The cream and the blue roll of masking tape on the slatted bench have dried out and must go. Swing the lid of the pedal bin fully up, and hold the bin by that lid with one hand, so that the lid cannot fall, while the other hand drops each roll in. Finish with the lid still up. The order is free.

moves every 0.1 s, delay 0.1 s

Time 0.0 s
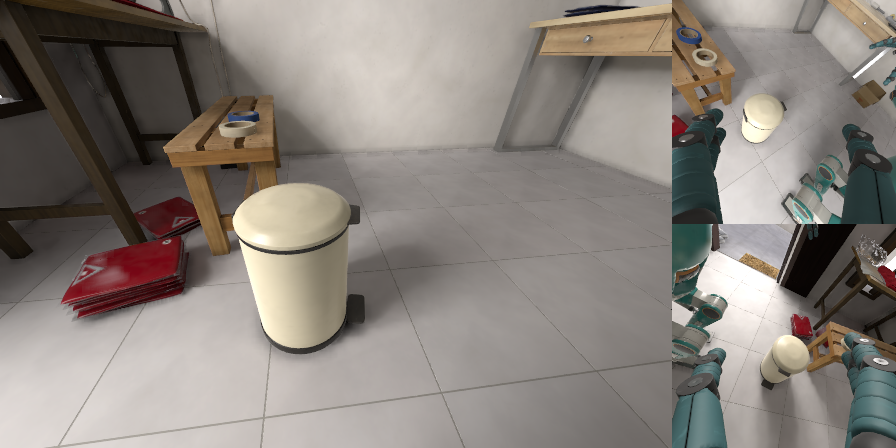C534 R550455326417556496468459586126t500425646i512574647m488574647e626480289 L424450305558559556581468450126t500575645i512426647m488426647e357470233

hold
R500503500 L500503501
R500510501e500510501 L500510501e500514507
R500519502e500519503 L500519502e500525512
R499525502499500500500e500525504 L500525502499500500500e500531512
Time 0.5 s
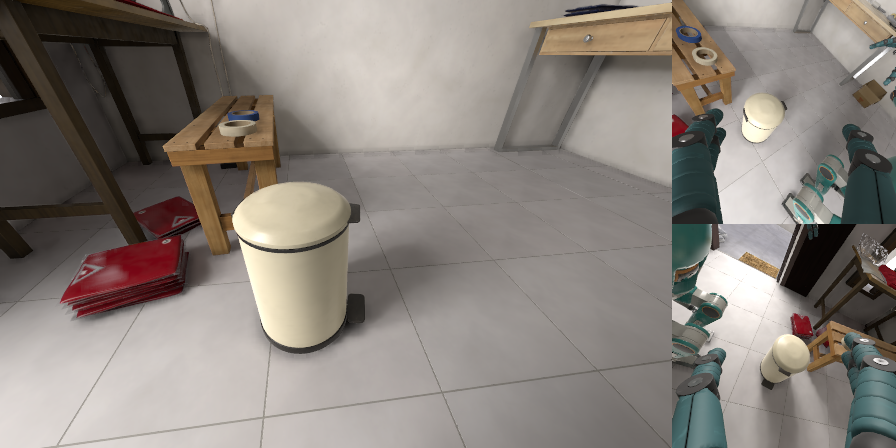C534 R552457327417556495468459586126t500425646i512574647m488574647e628481290 L426451306558559556581468451126t500575645i512426647m488426647e359471235

R500523500e500525503 L500523500e500530510
R500520499e500522503 L500520499e500526509
R500518500e500520503 L500518500e500523508
R500518499e500519502 L500517499e500523507
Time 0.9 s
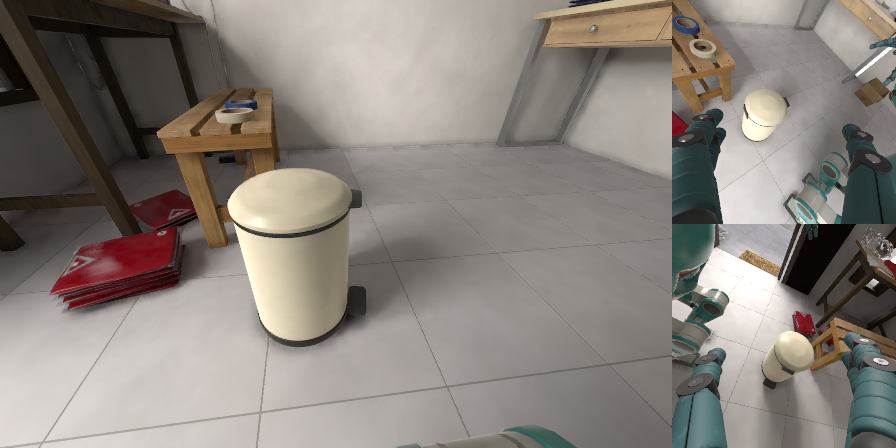C534 R552459327417556495468460586126t500425646i512574647m488574647e627484291 L426453307558560555581467451126t500575645i512426647m488426647e359477241

R500515499e500517502 L500515499501500500500e500520506
R500515499501500500500e500516502 L500515499e500520506
R500513499e501515501 L500513499e500517507
R500508499 L501507499e500511506
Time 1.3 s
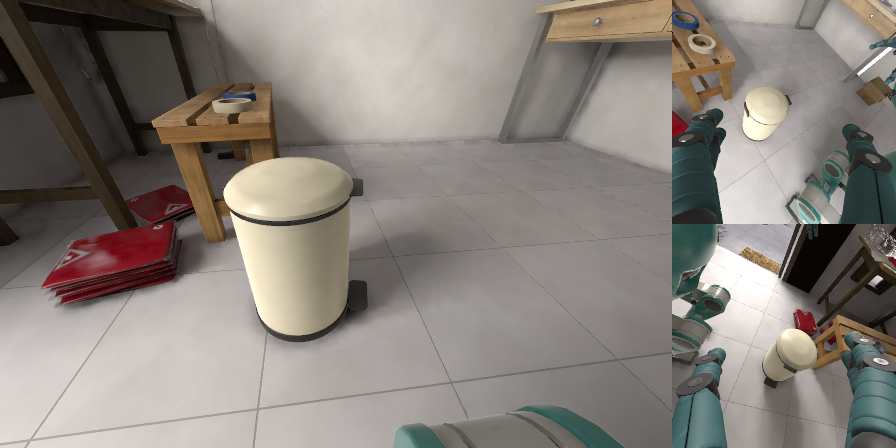C534 R550459325417556496468459586126t500425646i512574647m488574647e626486291 L424454305558559556581468451126t500575645i512426647m488426647e358480242

hold
hold
L500501500
hold
L500502501t500497500i500504500m500504500
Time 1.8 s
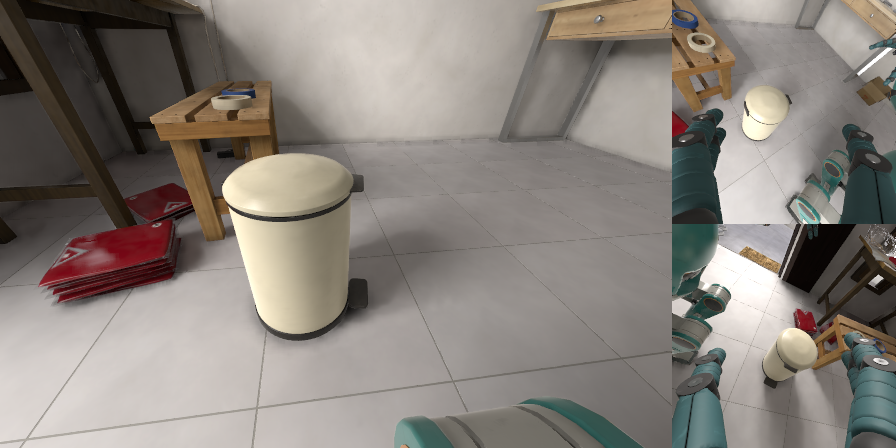C535 R552462326417556496468459586126t500425646i512574647m488574647e628488291 L427456305558559556581468451126t500575645i512426647m488426647e360482243

L500508504499500501500t500497501i500503501m500503501
L500516509499500502500t500488504i500509503m500509503
L500528515499499503500t500498501i500501501m500501501
L501539520498499504500t500491502i500507502m500507502
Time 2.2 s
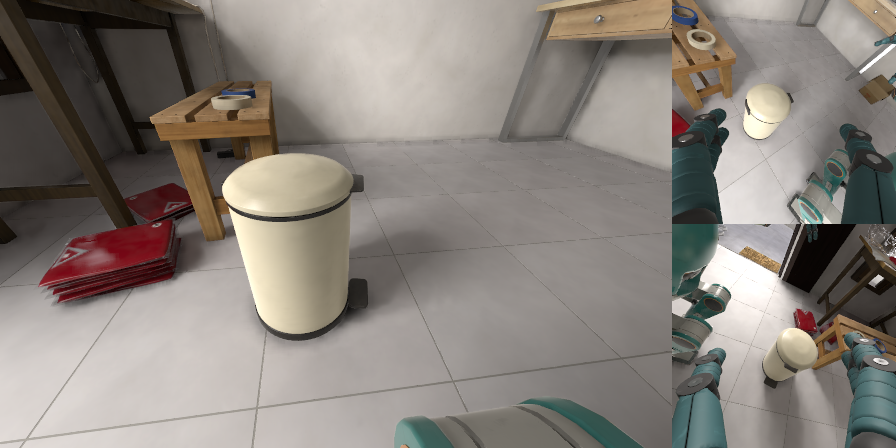C535 R552462326417556496468459586126t500425646i512574647m488574647e628488291 L427461308557561555581469451119t500568648i512432648m488432648e361485243

L500546522498499505500t500485502i500512502m500512502
L500547522498498505500t500482503i500515503m500515503
L499548522498498504500t500507498i500494498m500494498
L498549522498499504500t500515495i500489496m500489496
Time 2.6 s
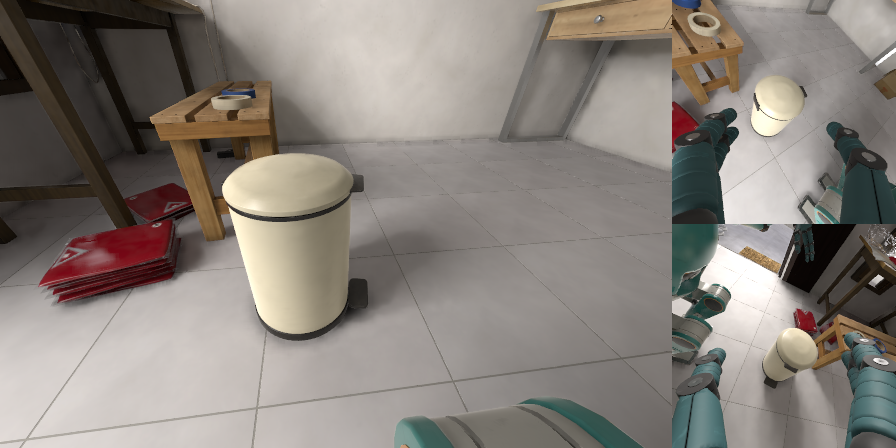C535 R552462326417556496468459586126t500425646i512574647m488574647e628488291 L426481317551567554584473454093t500554650i512443651m488443651e362492241

L498549521498499504500t500515495
L498548520499498505500
L497549520499498505500
L497549520499499504500t500501500
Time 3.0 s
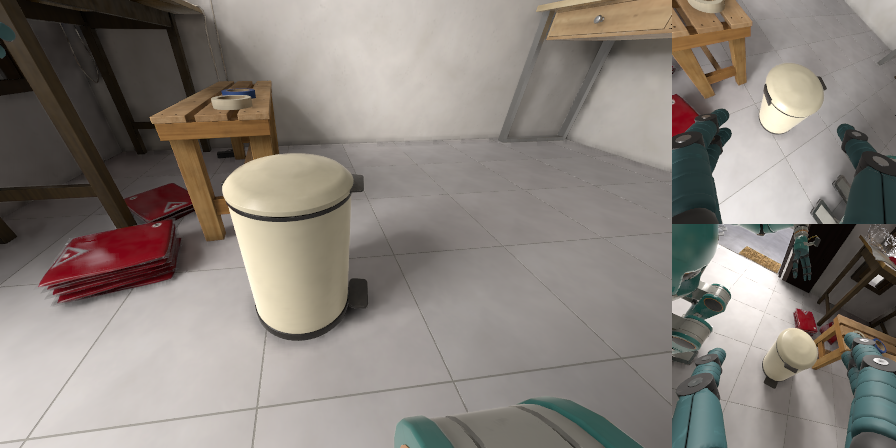C535 R552462326417556496468459586126t500425646i512574647m488574647e628488291 L425503327546571553587477456121t500570645i512431647m488431647e363497240

L497548519499499503500
L497548519499498503500
L497549519499498504500
L497549518499499504500
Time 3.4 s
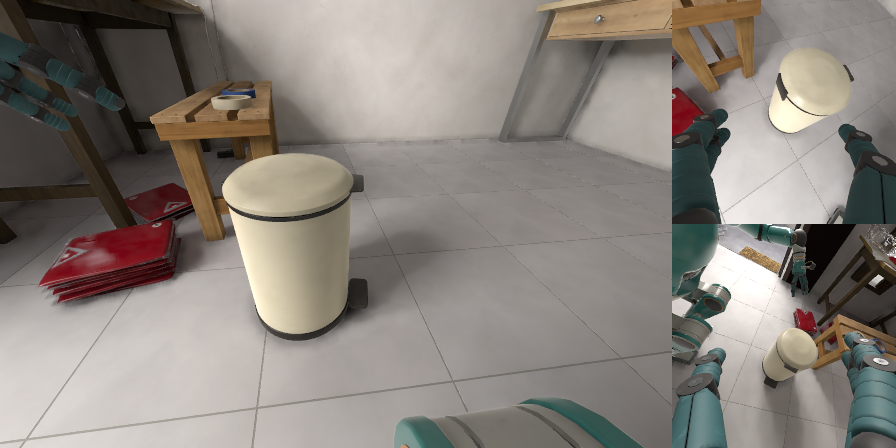C535 R552462326417556496468459586126t500425646i512574647m488574647e628488291 L424524335541574553589480458122t500571645i512431646m488431646e366504242

L497550518499499503500
L496550518499499503500e514525508
L496550517499498504500
L497550517499498504500
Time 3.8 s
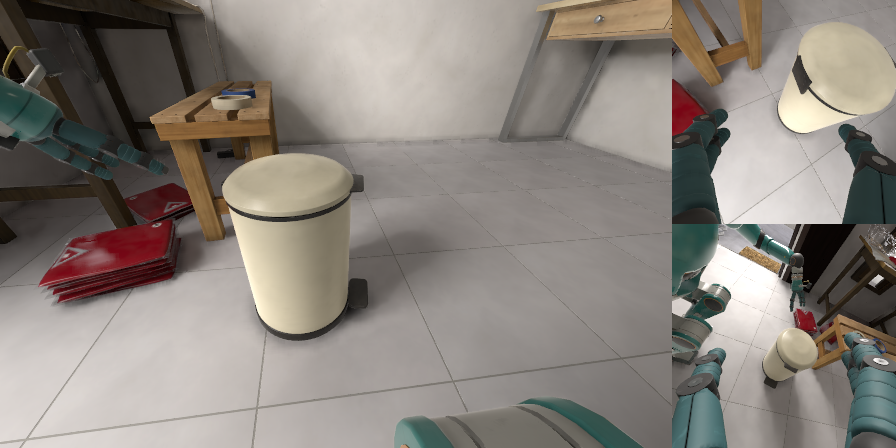C535 R552462326417556496468459586126t500425646i512574647m488574647e628488291 L422543342537577552590484459122t500571645i512431646m488431646e370511245

L497549517499499503500
L497550517499499503500
L497550517499499503500
L497549517500498503500
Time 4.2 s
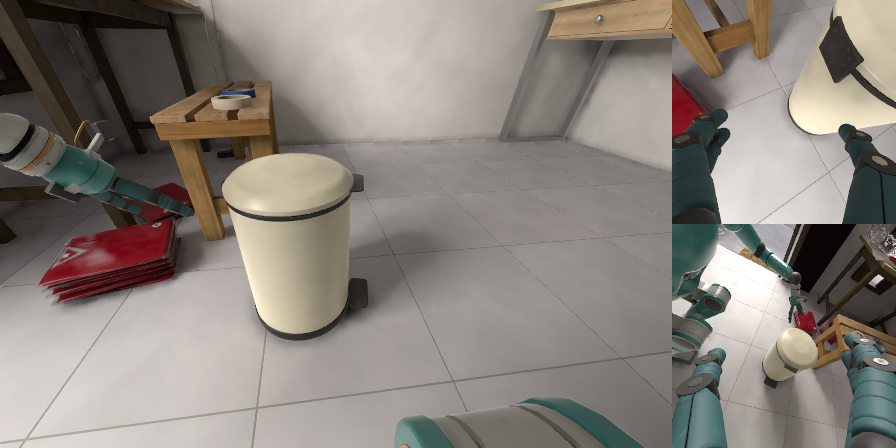C535 R552462326417556496468459586126t500425646i512574647m488574647e628488291 L421565350533579551591487461122t500571645i512431646m488431646e377520249

L497550516500498503500
L498550516499499504500e524519514
L498550516499499504500
L499550516500498503500
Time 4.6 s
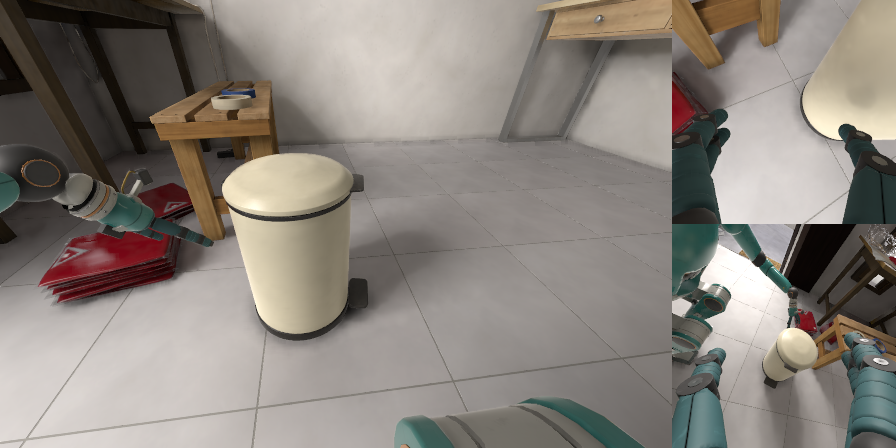C535 R552462326417556496468459586126t500425646i512574647m488574647e628488291 L419590358527582551593492463122t500571645i512431646m488431646e389530258

L500550516500498503500
L501551515499499504500
L504549515499499504500
L507546514499498504500
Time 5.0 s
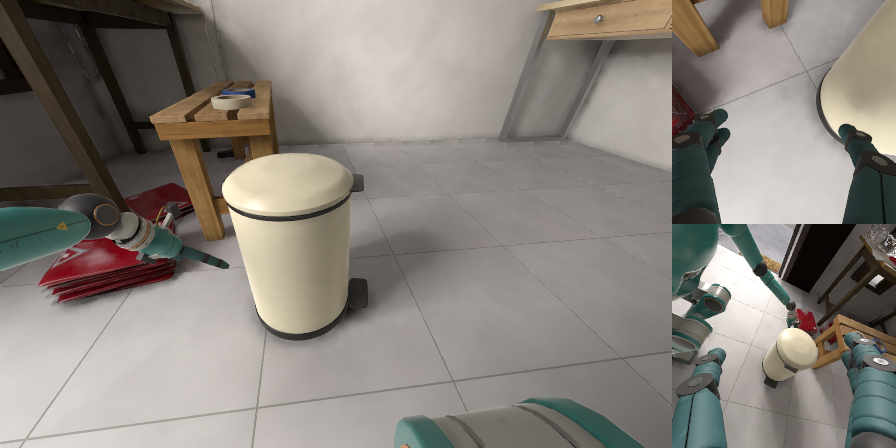C535 R552462326417556496468459586126t500425646i512574647m488574647e628488291 L419610364523583551593495465122t500571645i512431646m488431646e398533266

L510535510499498504500
L512523506
L508511502500499502500
hold
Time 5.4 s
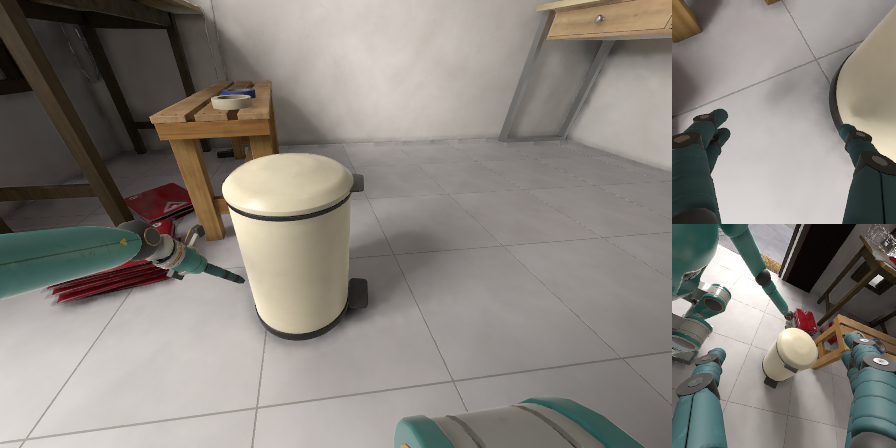C535 R552462326417556496468459586126t500425646i512574647m488574647e628488291 L424626369519584550594499467122t500571645i512431646m488431646e414535277

hold
L499500500
L500501500
L503500502
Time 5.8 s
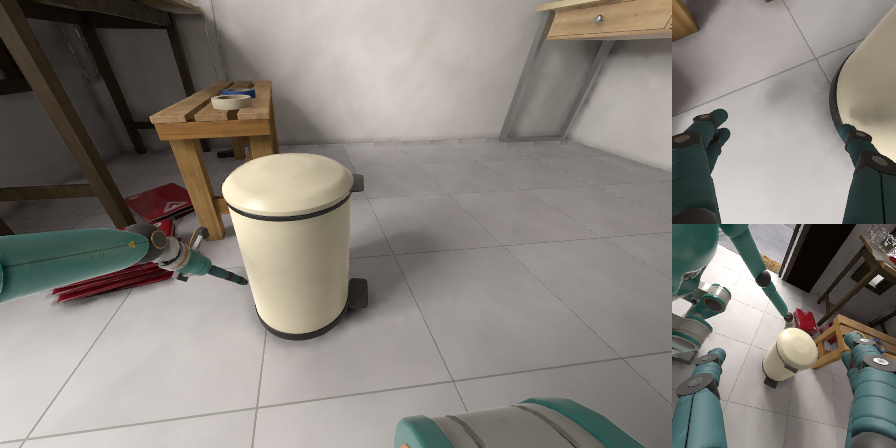C535 R552462326417556496468459586126t500425646i512574647m488574647e628488291 L424626369518585550594500467122t500571645i512431646m488431646e413535277

L508500503
L510500503
L510500502
L511499501
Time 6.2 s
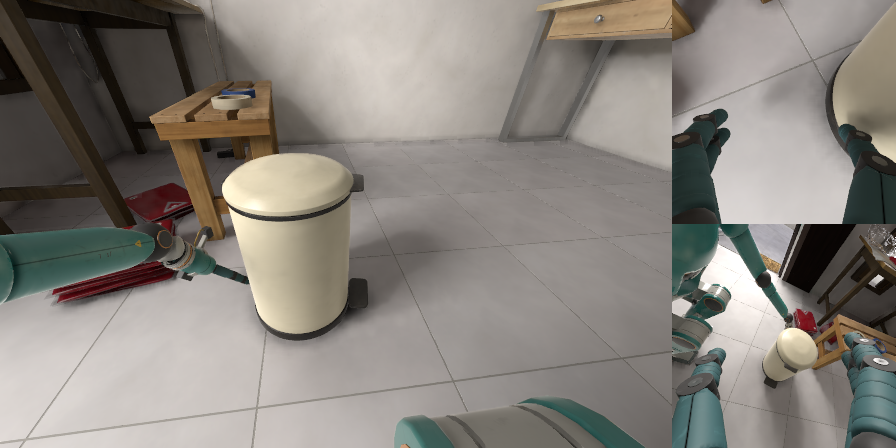C535 R552462326417556496468459586126t500425646i512574647m488574647e628488291 L427626370517585550594500467122t500571645i512431646m488431646e416535279

L513499501
L517500501
L523500501t500504499
L528501501t500508498
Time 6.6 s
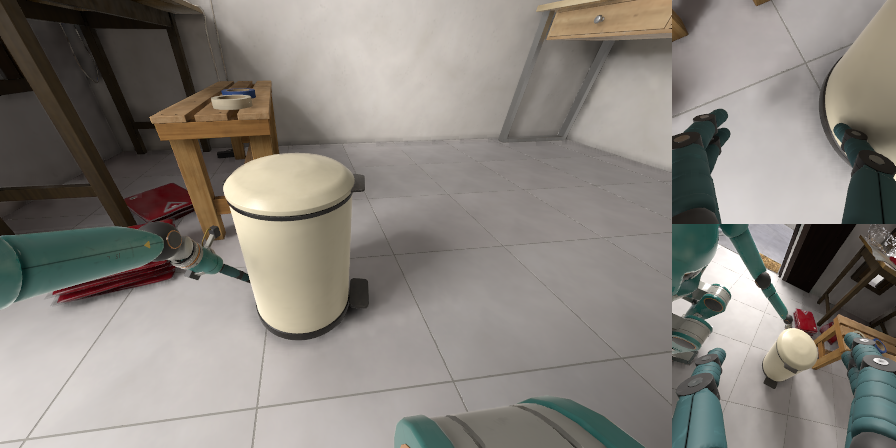C535 R552462326417556496468459586126t500425646i512574647m488574647e628488291 L431626370517585550594500467116t500564647i512431646m488431646e416535278

L531501501t500512497
L532500501t500515496
L533500501t500516495e519504501
L532500502t500517494e520504501
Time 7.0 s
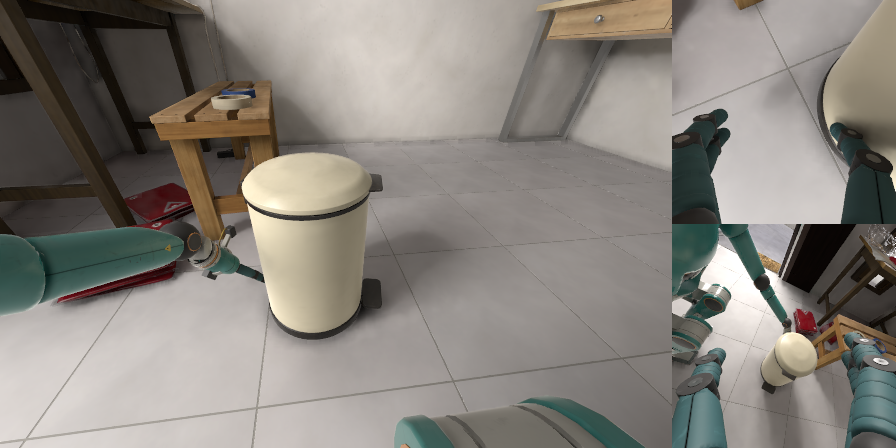C535 R552462326417556496468459586126t500425646i512574647m488574647e628488291 L441626370517585550594500467114t500562648i512431646m488431646e421536279

L531500501t500517493
L529499501t500517493
L528498501t500516494
L524498501
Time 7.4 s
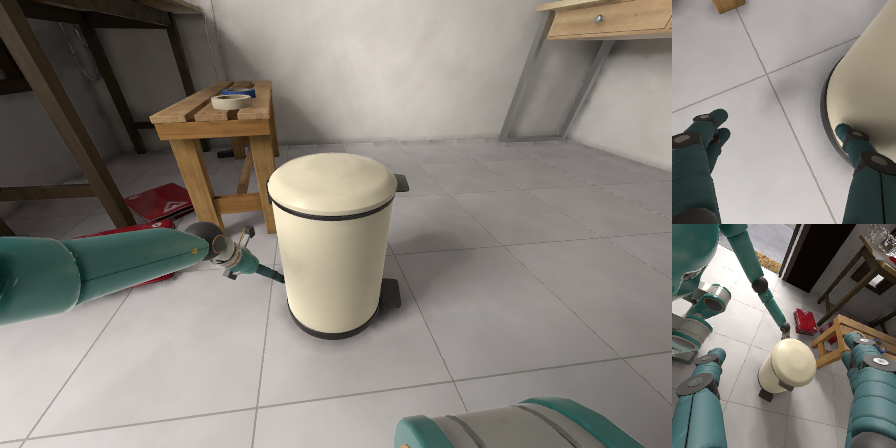C535 R552462326417556496468459586126t500425646i512574647m488574647e628488291 L453626370517585550594501467120t500569645i512431646m488431646e429538279

L519499501t500514495
L509499501
L501499500
L494499500
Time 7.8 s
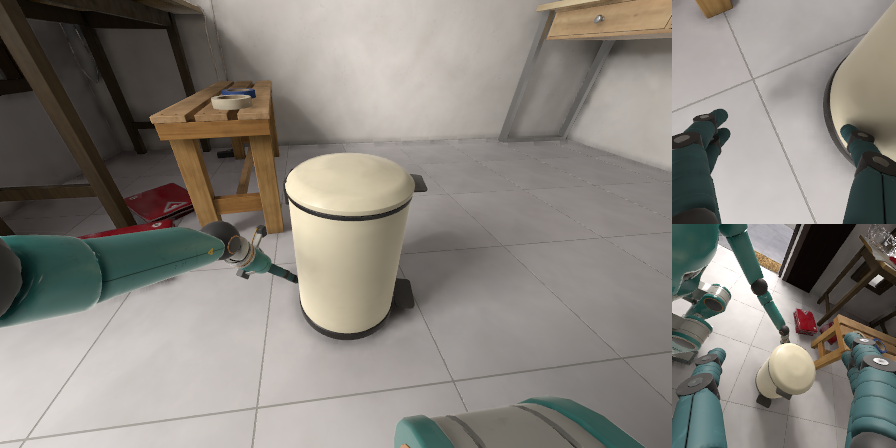C535 R552462326417556496468459586126t500425646i512574647m488574647e628488291 L457626371517585550594501467126t500574644i512431646m488431646e431538280

L489500499t500504498
L488501499t500498501
L489501499t500491504
L494500500t500490504
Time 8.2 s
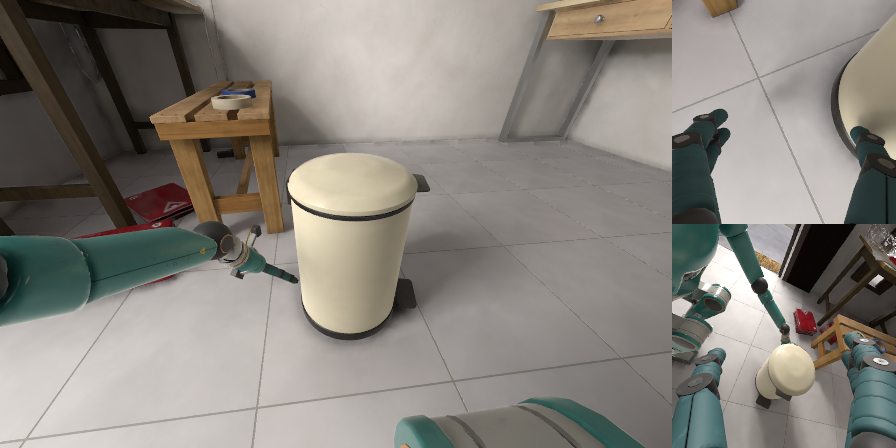C535 R552462326417556496468459586126t500425646i512574647m488574647e628488291 L453626370518585550594500467126t500580642i512431646m488431646e427538279

Lt500492503
hold
L499500500
hold
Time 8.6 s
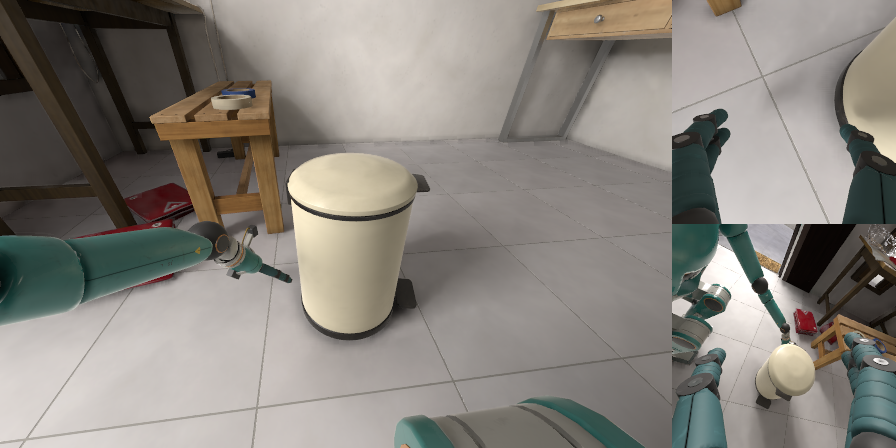C535 R552462326417556496468459586126t500425646i512574647m488574647e628488291 L452626370518585550594500467123t500571645i512431646m488431646e427538279

hold
L495492500t500492500i500508500m500508500
L489484500t500488500i500512500m500512500
L486481499502499498500t500494501i500502501m500502501
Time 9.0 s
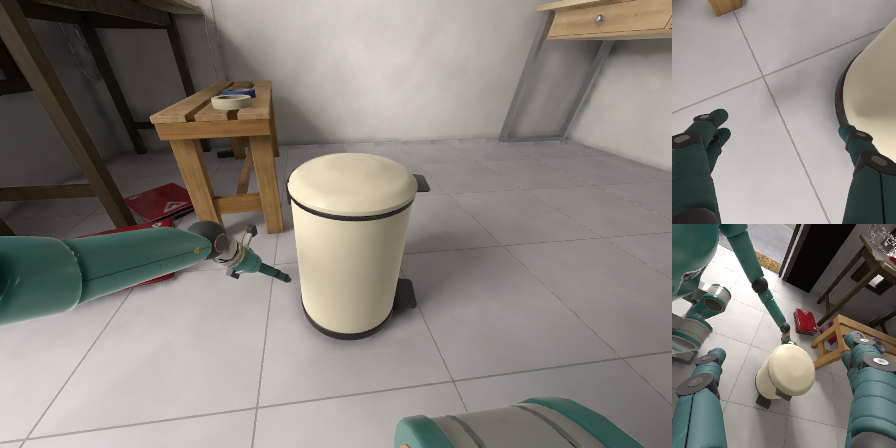C535 R552462326417556496468459586126t500425646i512574647m488574647e628488291 L450624370517585550594500467113t500566646i512436647m488436647e423538277

L487483499504497495500t500490502i500508502m500508502
L489486499506495492500t500501500i500503500m500503500
L491488500508493490500t500501499i500502499m500502499
L491488501509492488500t500501499i500500499m500500499
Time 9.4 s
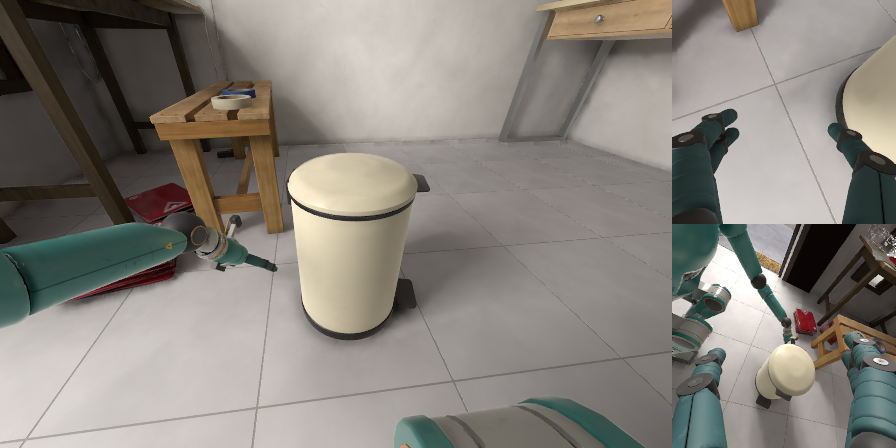C535 R552462326417556496468459586126t500425646i512574647m488574647e628488291 L445616370521579557596494472099t500560647i512443648m488443648e416540270

L490486502510492486500t500493500i500504500m500504500
L489484502509491486500t500481501i500514501m500514501
L490483503508491485500t500497500i500502500m500502500
L489482505508492485500t500506499i500496499m500496499e489499490
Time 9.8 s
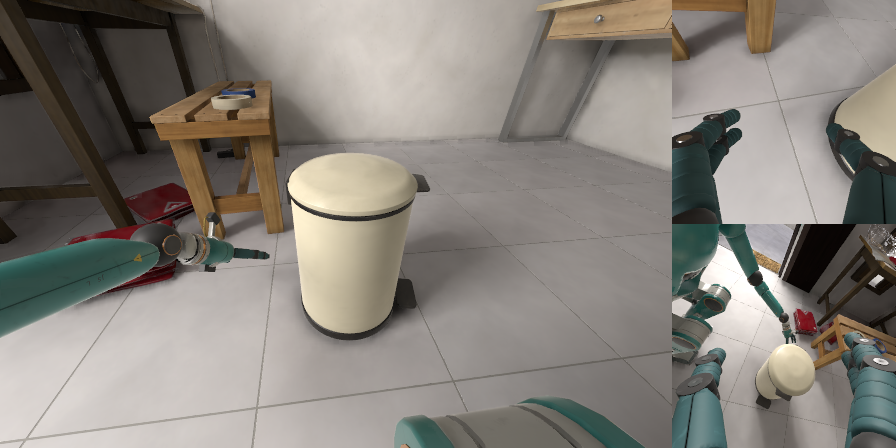C535 R552462326417556496468459586126t500425646i512574647m488574647e628488291 L441610371528566570596477483083t500549647i512450648m488450648e411541263

L489481505507492485500t500510499e488497492
L489479506506492484500e486495495
L489477508505492483500i500498500m500498500
L489476509504492483500
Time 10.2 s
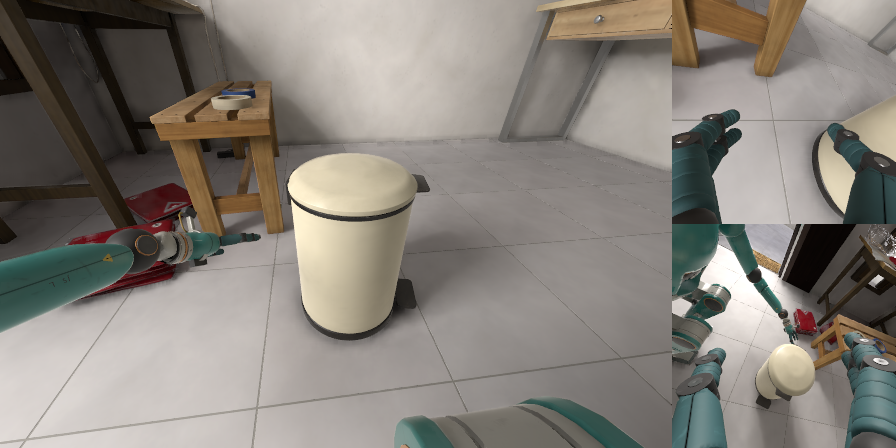C535 R552462326417556496468459586126t500425646i512574647m488574647e628488291 L436601374532551580590457492098t500558646i512444646m488444646e405539261

L489475510504492484500
L489475510503491484500
L489474511503491483500
L489473513502491483500
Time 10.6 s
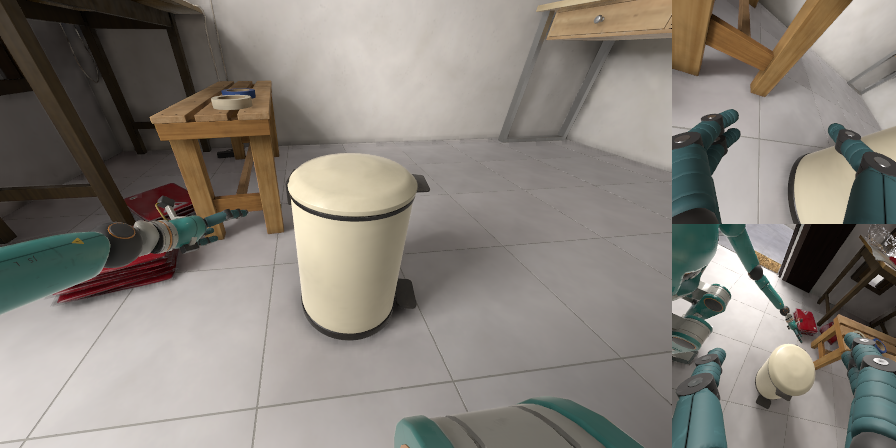C535 R552462326417556496468459586126t500425646i512574647m488574647e628488291 L431589379532539586577436500099t500559646i512443647m488443647e403539260

L489473514502490484500
L489471516501490484500
L492472516501491484500e483485512
L493475515501491486500e474474519
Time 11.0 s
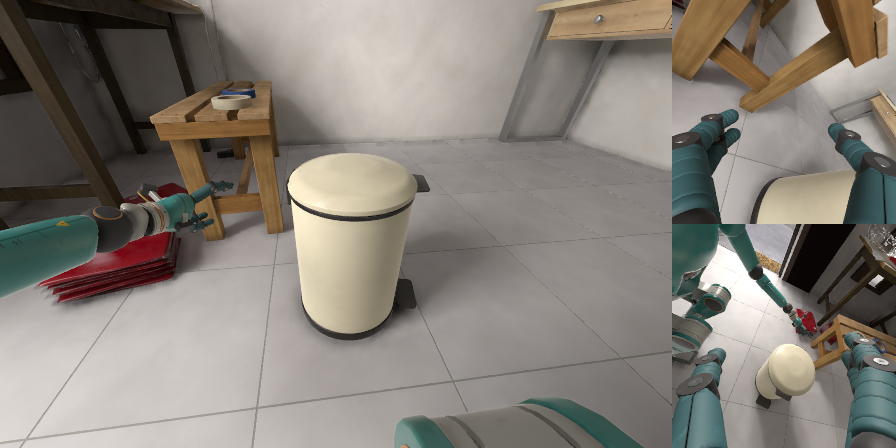C535 R552462326417556496468459586126t500425646i512574647m488574647e628488291 L427579384528530591561421507099t500559646i512443647m488443647e401537261

L493480513500491489500
L492480513500492489500
L491479516500490488500
L492476519500489487500
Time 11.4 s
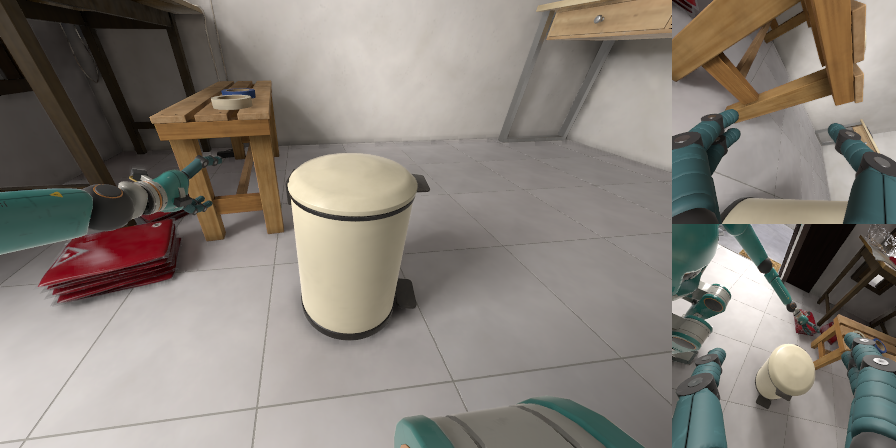C535 R552462326417556496468459586126t500425646i512574647m488574647e628488291 L423568391520524595541410514099t500559646i512443647m488443647e391525271

L493476521499487487500
L493477522499486487500
L494478524500486488500
L495480525501486488500
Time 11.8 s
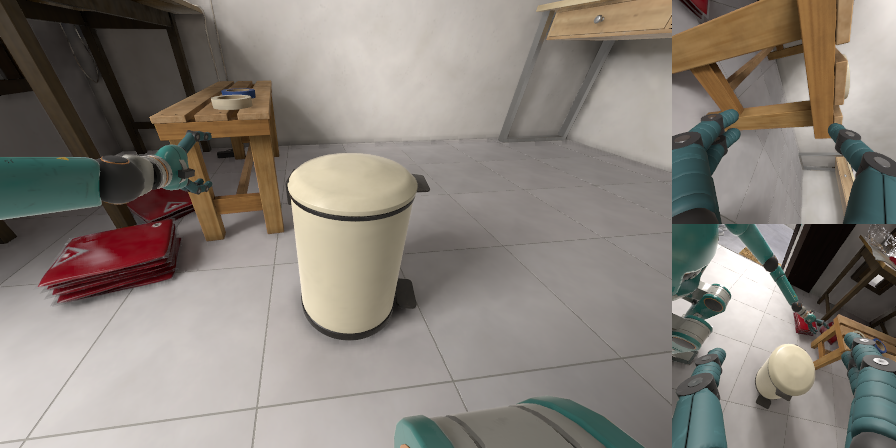C535 R552462326417556496468459586126t500425646i512574647m488574647e628488291 L419557401505522597520404520099t500559646i512443647m488443647e392519279

L497482525501485489500
L498484523501485491500
L499488518501488494500
L499493513501492496500
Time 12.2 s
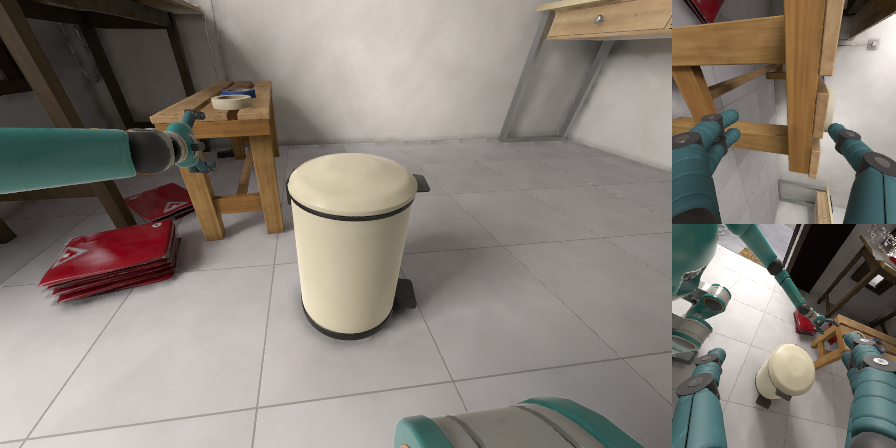C535 R552462326417556496468459586126t500425646i512574647m488574647e628488291 L417551410490521597502402521099t500559646i512443647m488443647e399518286

hold
L500499502
hold
L500500500500500500500
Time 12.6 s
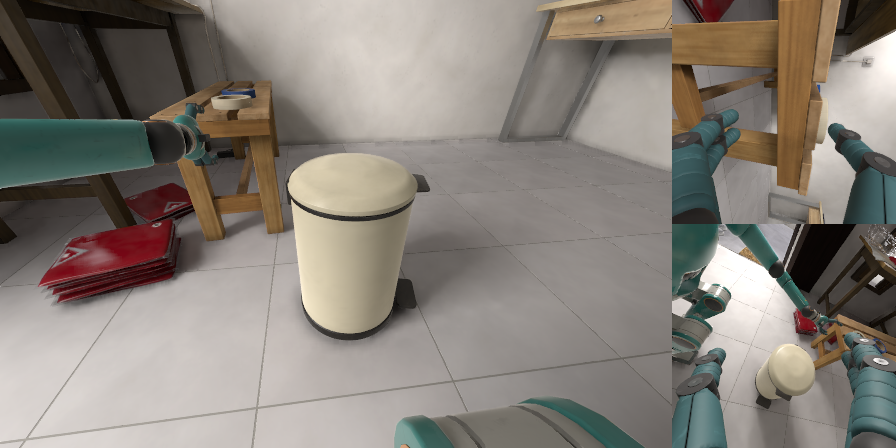C535 R552462326417556496468459586126t500425646i512574647m488574647e628488291 L417549414483520596497402520099t500559646i512443647m488443647e403518289

L500500501
L499500506
L498500513
L497499521
L495499527
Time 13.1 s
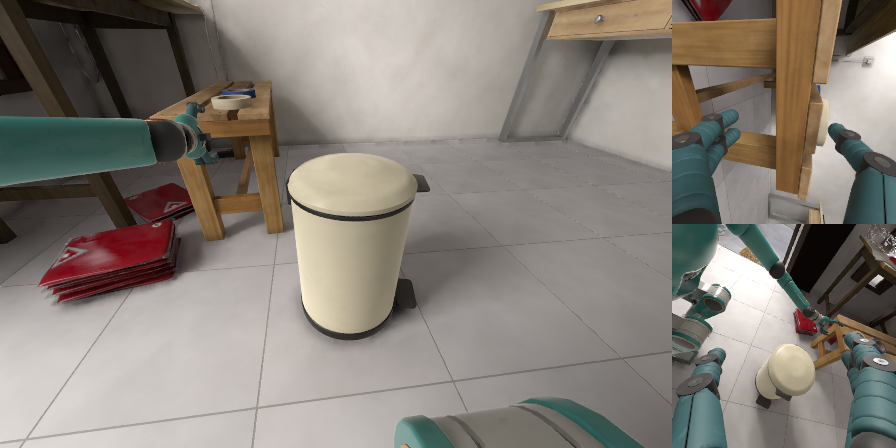C535 R552462326417556496468459586126t500425646i512574647m488574647e628488291 L416549418483520596497402520099t500559646i512443647m488443647e407517293

L495499529
L496499528t500494500i500505500m500505500
L497500520499500499500t500487500i500512500m500512500
L498502513i500512500m500512500
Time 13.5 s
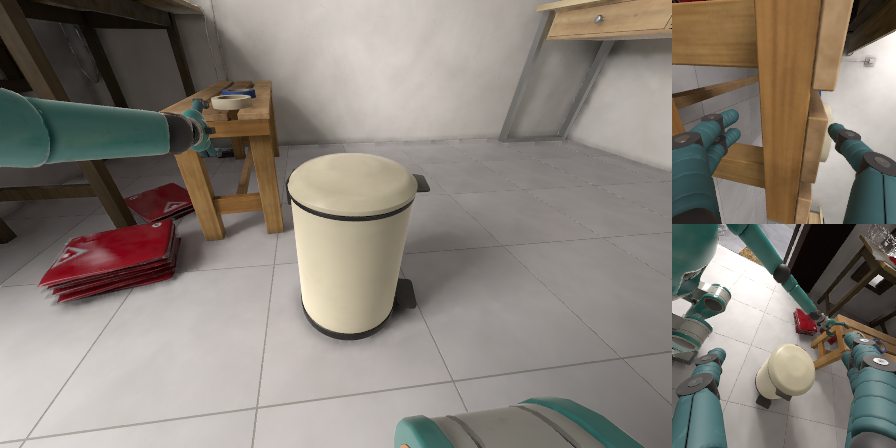C535 R552462326417556496468459586126t500425646i512574647m488574647e628488291 L414548430484520597497402520093t500556646i512445647m488445647e421510304

L498502508i500512500m500512500
L500500504t500508500i500512500m500512500
L499501501t500506500i500501500m500501500
Lt500497500i500502500m500502500
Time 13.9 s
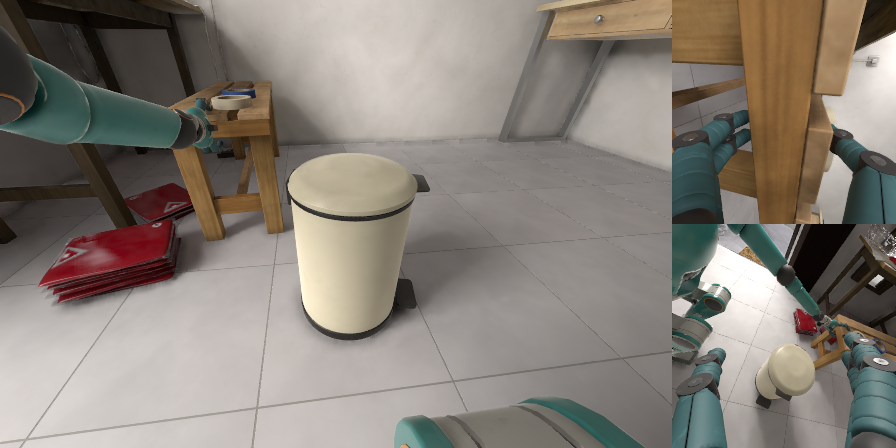C535 R552462326417556496468459586126t500425646i512574647m488574647e628488291 L414549432484521596496402521075t500552646i512460647m488460647e428506308

Lt500480499i500511499m500511499
Lt500494500i500503500m500503500
Lt500501500i500509500m500509500
Li500505500m500505500
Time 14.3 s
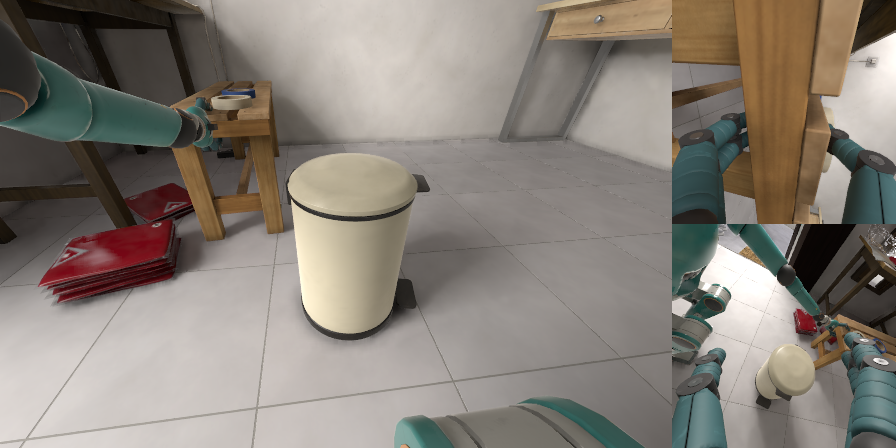C535 R552462326417556496468459586126t500425646i512574647m488574647e628488291 L414548433484521596496402520063t500546646i512465646m488465646e428506308

hold
Lt500495500i500502500m500502500
Lt500483499i500509498m500509498
Lt500472496i500516496m500516496
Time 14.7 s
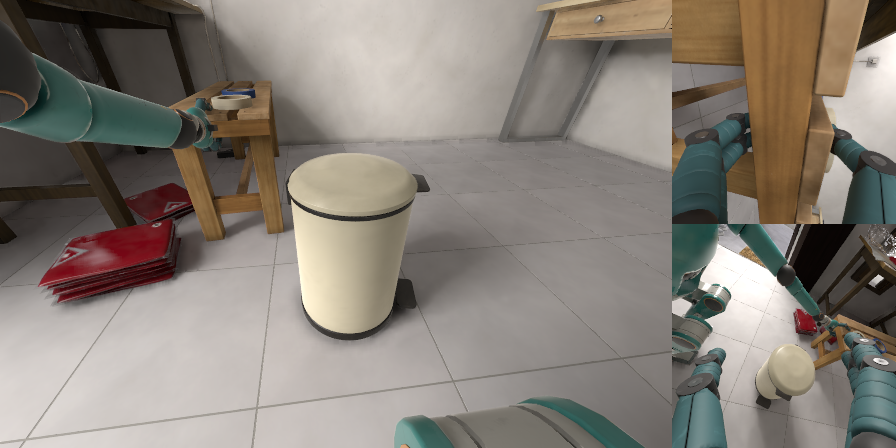C535 R552462326417556496468459586126t500425646i512574647m488574647e628488291 L414548432484521596496402520061t500549646i512470646m488470646e428506308

Lt500469494i500519494m500519494
hold
Lt500468493i500521494m500521494
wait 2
L500500499
L500496499
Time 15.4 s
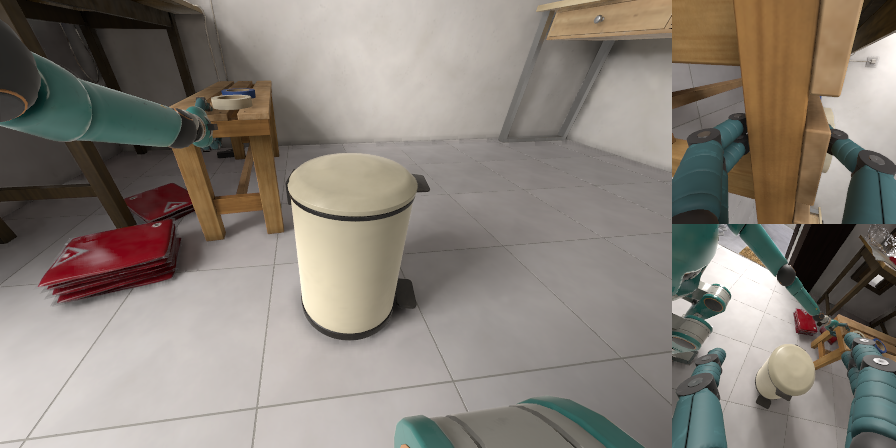C535 R552462326417556496468459586126t500425646i512574647m488574647e628488291 L414548432484521596496402520055t500545645i512472646m488472646e427506307

L500492499
L500488499t500470494i500523493m500523493e487508492
R501499499 L501488494
L502490488
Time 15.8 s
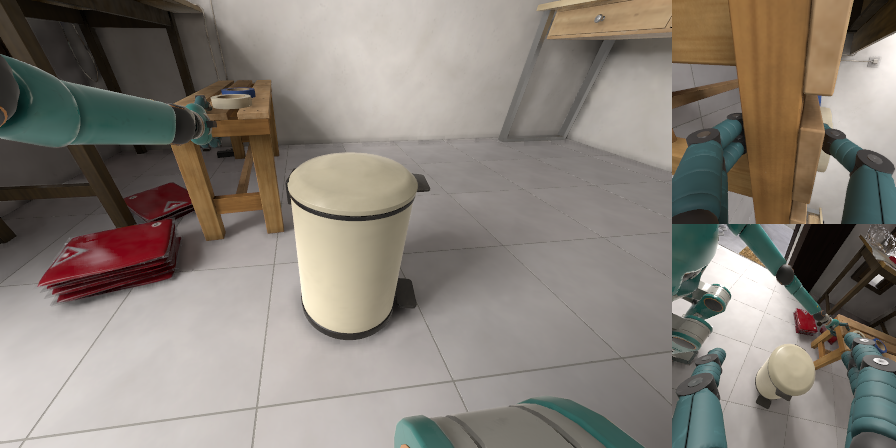C535 R552462326417556495468459586126t500425646i512574647m488574647e629488291 L414547432484522596496402522055t500541645i512469647m488469647e424509305

L504492480
L506492475
L507492471
L508493469
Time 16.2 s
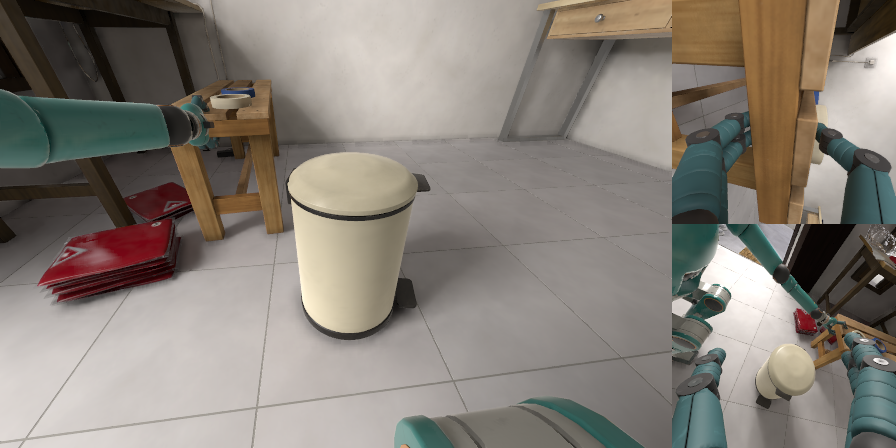C535 R553462326417556495468459586126t500425646i512574647m488574647e629488291 L415546425483521596496402521054t500538645i512466649m488466649e411516296

L509493467
L509493468t500472492i500529491m500527492
L505502471t500504502i500488503m500487503
L505500473t500513505m500480506
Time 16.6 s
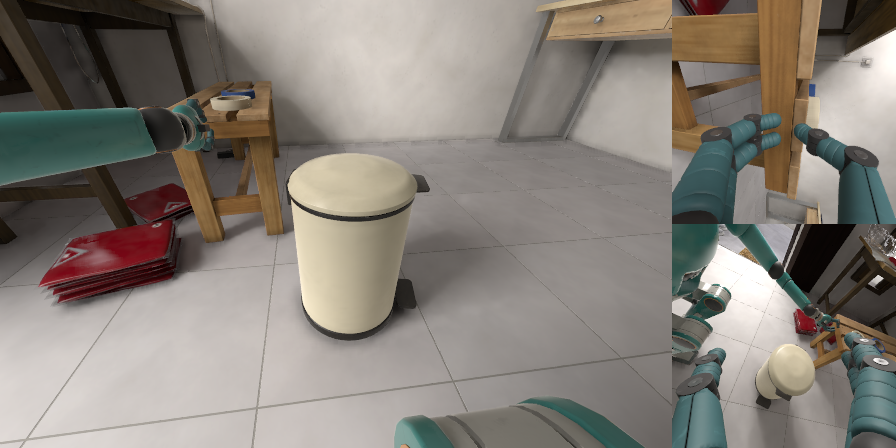C535 R553462326417556496468459586126t500425646i512574647m488574647e628488292 L418545414484521596496402521007t500516640i512492641m488492641e403520288

L504499478
L502500490
L500500498
hold
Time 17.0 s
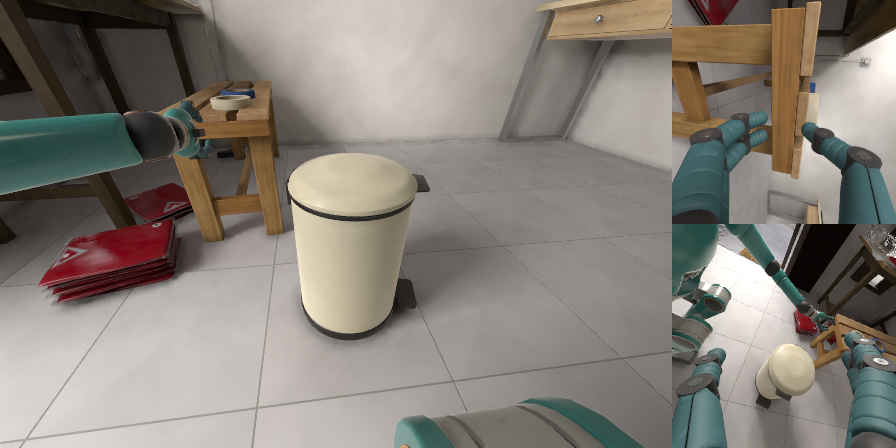C535 R553462326417556496468459586126t500425646i512574647m488574647e628488291 L419544405484521596496402521039t500529645i512473646m488472647e398522282

L500500500t500502500i500497500m500498500
Lt500510500i500489500m500490500
Lt500518500i500481500m500482500
Lt500524500i500475500m500475500
Lt500527500i500473500m500473500
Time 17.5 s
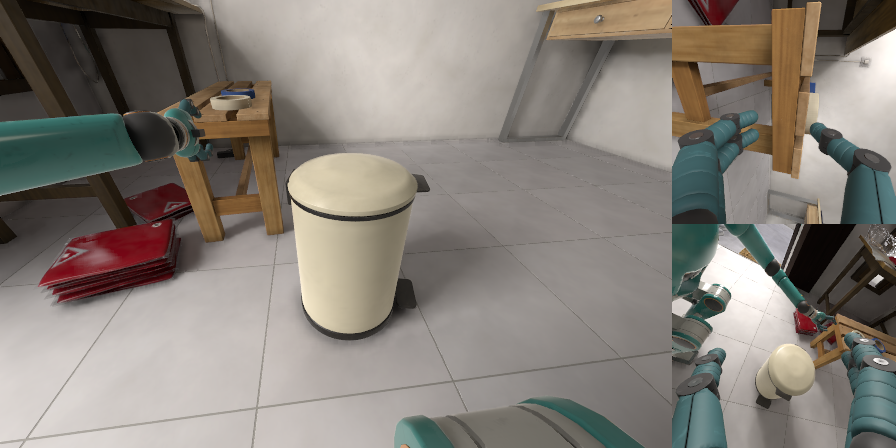C535 R553462326417556496468459586126t500425646i512574647m488574647e628488291 L419544405484521596496402521072t500545646i512456647m488456647e398522282

Lt500521500i500479500m500478499
Lt500513500i500487500
Lt500506500
hold
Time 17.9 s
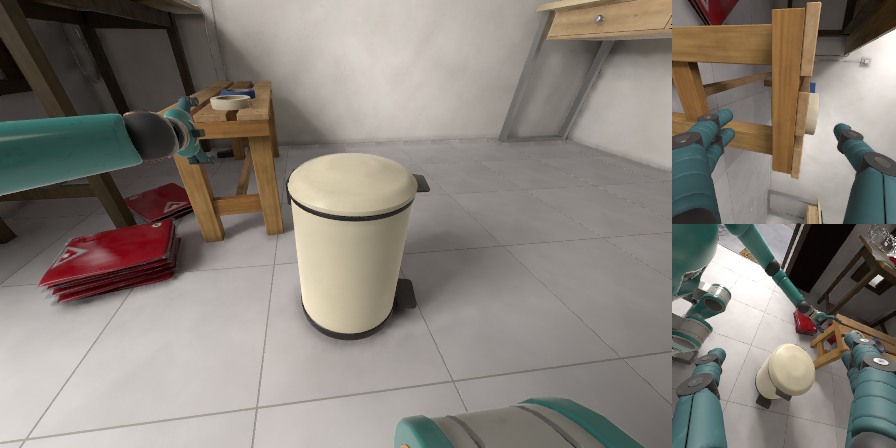C535 R553462326417556496468459586126t500425646i512574647m488574647e628488291 L419544405484521596496402521114t500567646i512435647m488435646e398522282

Lm500499500
hold
hold
hold
Le496494503
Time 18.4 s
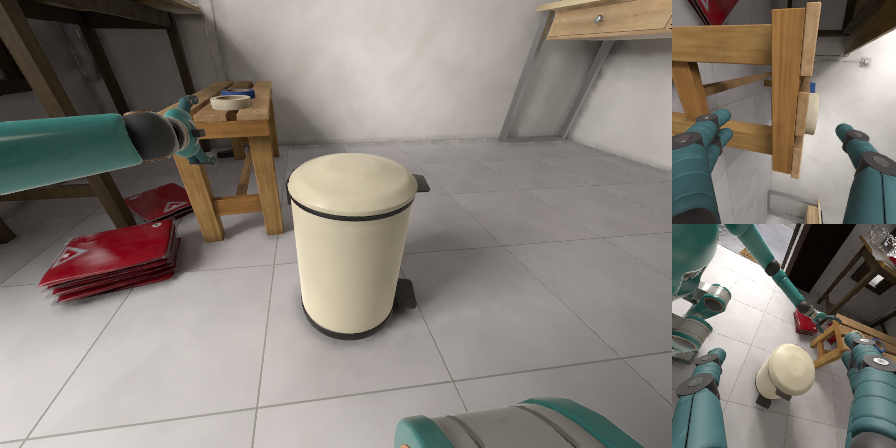C535 R553462326417556496468459586126t500425646i512574647m488574647e628488291 L419544405484521596496402521116t500568646i512434647m488434646e398522282

Le492486507
Le490482509
L500500500e491481510
Le492480510
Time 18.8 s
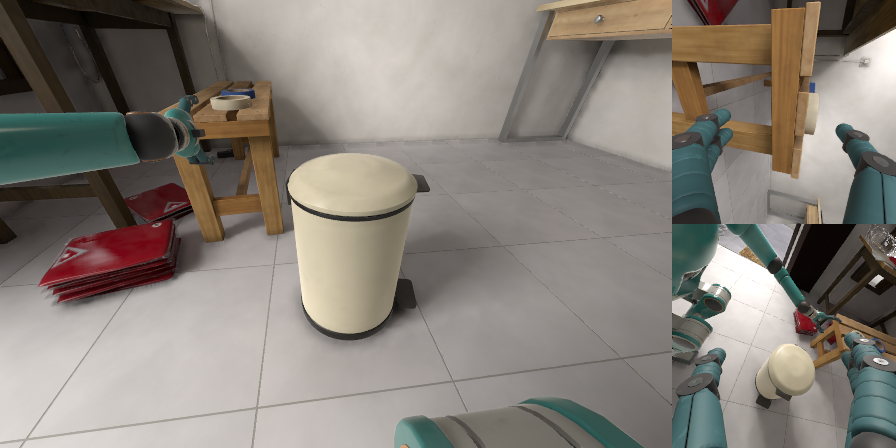C535 R553462326417556496468459586126t500425646i512574647m488574647e628488291 L419544405484521596496402521116t500568646i512434647m488434646e394515285

Le493480510
Le494480510
Le495480510
Le497479511
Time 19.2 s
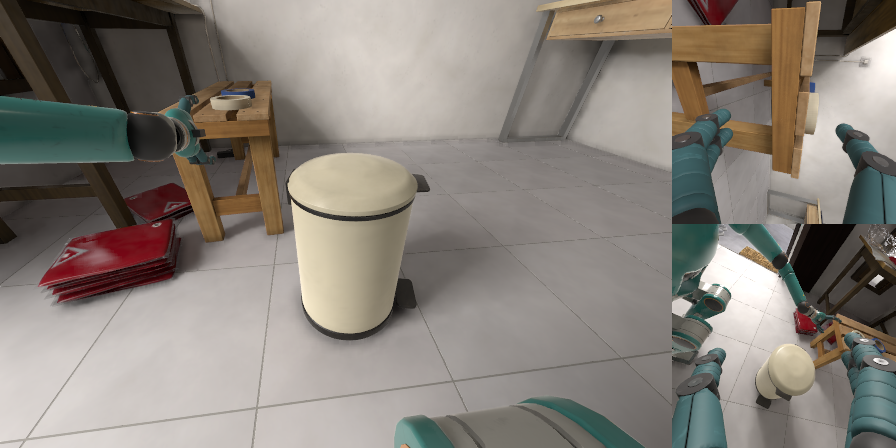C535 R553462326417556496468459586126t500425646i512574647m488574647e628488291 L419544405483521596496402521116t500568646i512434647m488434646e392509289

Le498480510
L498502502
L496506504499501500500
L496508506
